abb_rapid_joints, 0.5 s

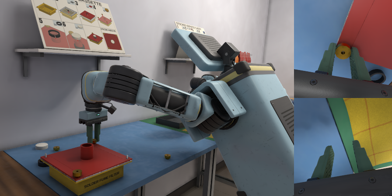R joints 132 51 -87 130 -80 94 -96, 397 -199 91, 0 -1 -100, -9 -100 1, 35. L joints -8 116 38 101 107 -80 -146, 491 437 89, 0 0 -100, -14 99 0, 26. Torso joints 304. Base. Camera -293 997 410, 66 -74 -15, -74 -67 4
T_ROB_R: MoveAbsJ [132.2,51.1,-87.4,129.6,-79.8,94.2,-96.1], vmax, fine, tool0;
T_ROB_R: g_MoveTo 35.5;
T_ROB_L: MoveAbsJ [-8.2,115.6,38.0,100.9,107.4,-80.2,-146.1], vmax, fine, tool0;
T_ROB_L: g_MoveTo 26.3;
Set_torso [303.7];
Set_base [0.0,0.0,0.0];

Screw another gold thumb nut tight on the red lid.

T_ROB_L: MoveAbsJ [-8.2,115.6,38.0,100.9,107.4,-80.2,-146.5], vmax, fine, tool0;
T_ROB_L: g_MoveTo 41.3;
Set_base [-0.1,0.0,0.0];
